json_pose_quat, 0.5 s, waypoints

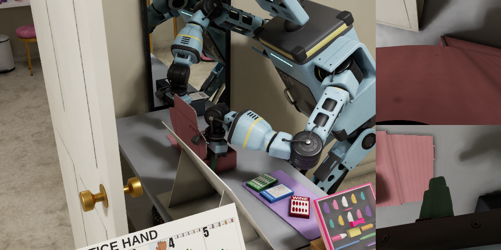R 562 -136 71, 3 -16 -99, 35 -92 16, 0. L 549 207 19, 14 2 -99, 12 -99 0, 9. Base. Camera 1030 1490 875, -27 -85 -44, -95 32 -3
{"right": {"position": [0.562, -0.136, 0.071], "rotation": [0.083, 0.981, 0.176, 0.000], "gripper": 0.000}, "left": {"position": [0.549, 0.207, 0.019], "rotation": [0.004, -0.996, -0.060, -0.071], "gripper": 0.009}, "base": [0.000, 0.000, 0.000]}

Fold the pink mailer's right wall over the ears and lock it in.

{"right": {"position": [0.561, -0.142, 0.062], "rotation": [0.088, 0.987, 0.136, 0.003]}, "left": {"position": [0.549, 0.207, 0.018], "rotation": [0.006, -0.996, -0.060, -0.071], "gripper": 0.004}}
